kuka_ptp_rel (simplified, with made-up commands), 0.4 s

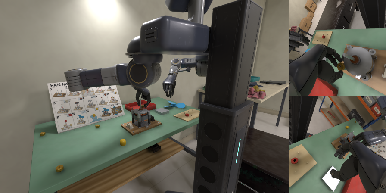R joints 73 96 -91 112 131 -76 -76, 319 -195 151, 0 0 -100, -34 94 0, 40, tips 15 19 124, 24 74 125, 6 74 125, -10 41 66, -21 39 59. L joints 31 84 -87 101 110 -77 -65, 354 26 115, 11 4 -99, 65 75 10, 20, tips 12 -27 124, 24 -66 125, 5 -58 123, -10 -41 56, -22 -41 51. Torso joints 527. Base. Camera -311 503 388, 77 -58 -26, -60 -80 -2

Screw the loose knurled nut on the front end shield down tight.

R: PTP_REL {A1 -0.14, A2 -0.17, A3 -0.24, A4 -0.29, A5 -0.12, A6 -0.02, A7 -0.20}
R: GRIP(39.4)
L: PTP_REL {A1 7.18, A2 4.99, A3 -4.83, A4 13.55, A5 -18.96, A6 17.76, A7 50.19}
L: GRIP(27.8)
L: SET_thumb({thumb_x 1.4, thumb_y 0.7, thumb_z 0.0})
L: SET_index({index_x -1.0, index_y 0.6, index_z 0.0})
L: SET_middle({middle_x 0.6, middle_y -6.3, middle_z 0.6})
L: SET_ring({ring_x 0.1, ring_y 0.6, ring_z 4.8})
L: SET_little({little_x 0.1, little_y 1.1, little_z 6.0})
SET_torso({t1 0.8})
